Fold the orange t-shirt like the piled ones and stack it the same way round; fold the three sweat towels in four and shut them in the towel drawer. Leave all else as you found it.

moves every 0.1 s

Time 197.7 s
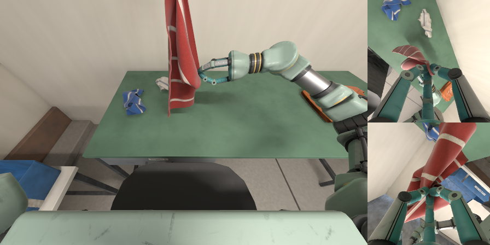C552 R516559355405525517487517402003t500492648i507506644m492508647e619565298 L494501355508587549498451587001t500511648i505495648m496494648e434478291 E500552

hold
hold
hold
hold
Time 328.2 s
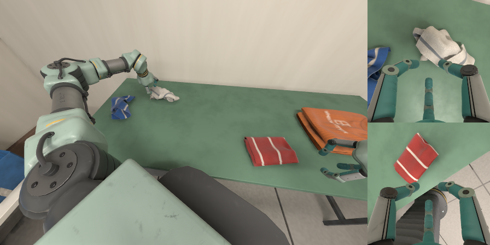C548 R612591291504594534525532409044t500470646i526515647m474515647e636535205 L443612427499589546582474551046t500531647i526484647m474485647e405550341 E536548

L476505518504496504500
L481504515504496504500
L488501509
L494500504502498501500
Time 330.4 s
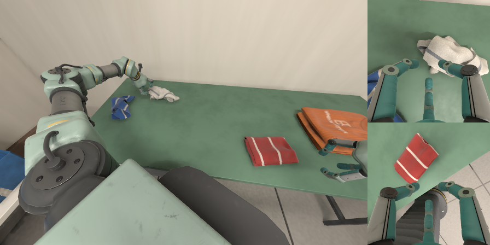C548 R612591291504594534525532409044t500470646i526515647m474515647e636535205 L435618436513584553590468530046t500531647i526484647m474485647e403554339 E536548

L493508506503515497500
L494509506504515497500
L495508507504515496500
L495509507504514496500
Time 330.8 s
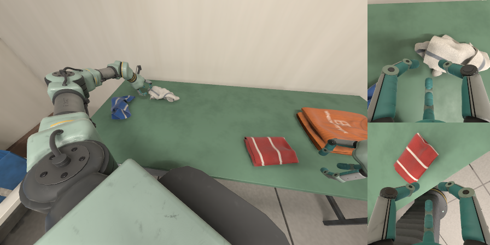C548 R612591291504594534525532409044t500470646i526515647m474515647e636535205 L433621438525581552592463513046t500531647i526484647m474485647e404556339 E536548

L496508507503514496500
L497508506503513497500
L500507505503510498500
L502507505502506499500
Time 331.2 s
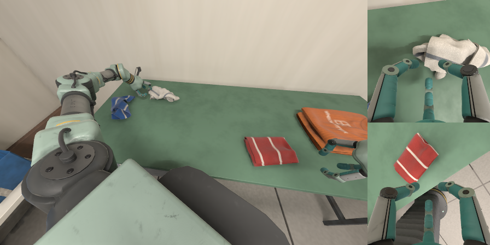C548 R612591291504594534525532409044t500470646i526515647m474515647e636536205 L432624440534579551592460500046t500531647i526484647m474485647e407560342 E536548

L503507505
L504508505
L504508505
L505508504
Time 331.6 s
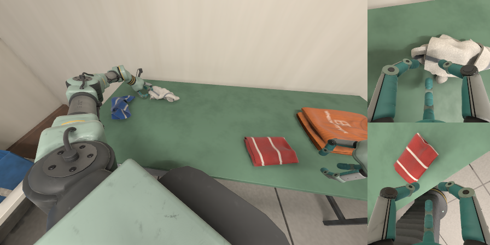C548 R612591291504594534525532409044t500470646i526515647m474515647e636536205 L434628443535579550592460498046t500531647i526484647m474485647e411563344 E536548

L505507504
L505506503
L504505502
L504504501
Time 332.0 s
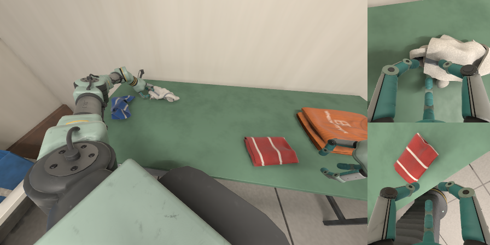C548 R612591291504594534525532409044t500470646i526515647m474515647e636535205 L435630444535579551592460498046t500531647i526484647m474485647e415565346 E536548

hold
hold
L501498499
hold
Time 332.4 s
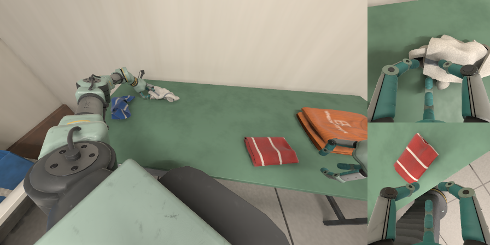C548 R612591291504594534525532409044t500470646i526515647m474515647e636535205 L435631445535579551592460498046t500531647i526484647m474485647e416566346 E536548

hold
hold
L500498498t500495500i496503500m504502500
hold
L499498498t500495500i496503500m504502500
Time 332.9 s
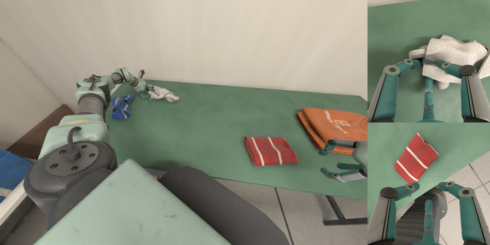C548 R612591291504594534525532409044t500470646i526515647m474515647e636535205 L435631445535579551592460498039t500527647i524486647m476486647e417566346 E536548

L499498498t500499500i499500500m501501500
L499498499t500487495i484509493m516509493
L499498499t500476488i470517482m530517482
Lt500473485i468519477m532519477
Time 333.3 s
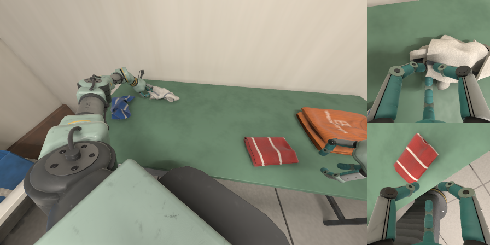C548 R612591291504594534525532409044t500470646i526515647m474515647e636535205 L435631445535579551592460498006t500513641i508495640m492495640e417566347 E536548

L499498498t500486493i483510489m517510489
Lt500493498i493504497m507505496
Lm508505496
Lt500482490i481511486m520512485
Lt500477486i476514480m525515479
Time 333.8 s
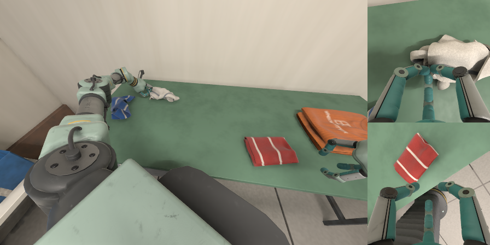C548 R612591291504594534525532409044t500470646i526515647m474515647e636535205 L435631445535579551592460498000t500511642i505497640m495496640e417566347 E536548

Lt500478487i477513482m524514481
Lt500480489i479512485m521513484
Lt500483491i482511488m518511487
Lt500481489i480512485m520513484
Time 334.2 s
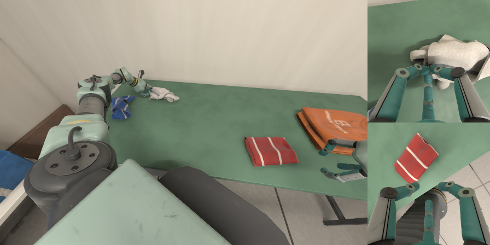C548 R612591291504594534525532409044t500470646i526515647m474515647e636535205 L435631445535579551592460498000t500510644i505496642m495495642e417566347 E536548

Lt500475483i473516476m527517475
Lt500474482i472517474m528518473
L501498498
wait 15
L500494497
L501491495
L501486494
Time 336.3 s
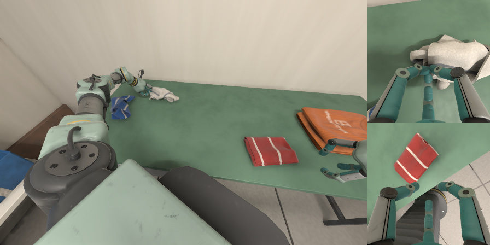C548 R612591291504594534525532409044t500470646i526515647m474515647e636535205 L435630445535579551592460498000t500510644i505496642m495496642e416566346 E536548

L502483493
L501481492
L502481492
L501480492
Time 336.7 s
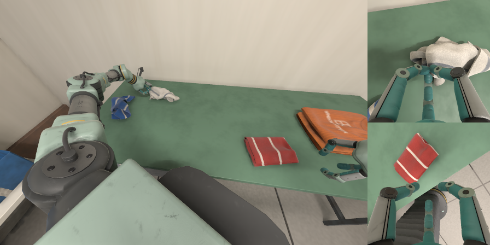C548 R612591291504594534525532409044t500470646i526515647m474515647e636535205 L435625443535579551592460499000t500510644i505496642m495496642e411562344 E536548

L502480492
L501481492
L502482492
L501484493
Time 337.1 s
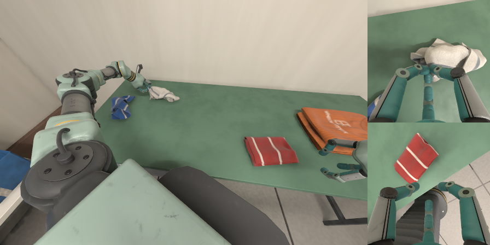C548 R612591291504594534525532409044t500470646i526515647m474515647e636535205 L435620441535579551592460498000t500510644i505496642m495496642e407559342 E536548

L501487495
L501491496
hold
hold
